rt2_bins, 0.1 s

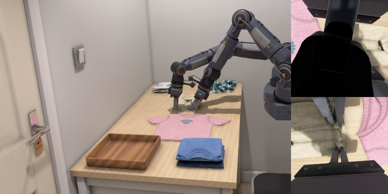R 651 88 18, 12 0 -99, 1 100 1, 7. L 556 86 19, 50 0 -86, 1 -100 0, 7. Base. Camera 265 1873 634, 29 -92 -28, -96 -27 -8

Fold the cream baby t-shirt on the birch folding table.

0 128 128 130 128 128 128 241 128 128 130 128 128 128 243 128 128 128
